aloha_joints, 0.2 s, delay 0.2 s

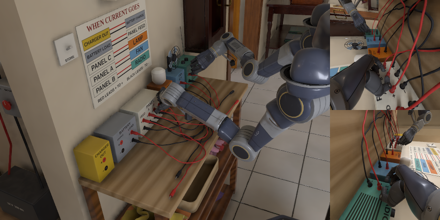R joints 23 55 35 46 33 -95 -152, 648 -402 89, 79 3 -62, -3 100 0, 8, tips 18 30 106, 18 63 108, 7 45 67, -10 41 59, -22 40 54. L joints -29 39 20 71 21 -62 -101, 648 -32 81, 73 1 -69, -1 100 0, 8, tips 21 -31 108, 18 -63 107, 7 -45 63, -10 -43 55, -22 -42 50. Torso joints 553. Base. Camera 61 919 757, 43 -74 -52, -88 -46 -7
[-0.508, 0.672, 0.356, 1.246, 0.373, -1.078, -1.762, 0.08, 0.021, -0.031, 0.108, 0.018, -0.063, 0.107, 0.007, -0.045, 0.063, -0.010, -0.043, 0.055, -0.022, -0.042, 0.050, 0.406, 0.960, 0.611, 0.800, 0.573, -1.659, -2.658, 0.09, 0.018, 0.030, 0.106, 0.018, 0.063, 0.108, 0.007, 0.045, 0.067, -0.010, 0.041, 0.059, -0.022, 0.040, 0.054, 0.553, 0.000, 0.000, 0.000]

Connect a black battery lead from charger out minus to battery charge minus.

[-0.586, 0.531, 0.386, 1.502, 0.218, -1.091, -1.484, 0.08, 0.019, -0.031, 0.106, 0.018, -0.064, 0.107, 0.007, -0.044, 0.072, -0.010, -0.040, 0.062, -0.021, -0.040, 0.055, 0.210, 0.740, 0.737, 1.273, 0.571, -1.659, -2.382, 0.09, 0.018, 0.031, 0.106, 0.018, 0.063, 0.108, 0.007, 0.044, 0.074, -0.010, 0.041, 0.064, -0.021, 0.039, 0.058, 0.553, 0.000, 0.000, 0.000]
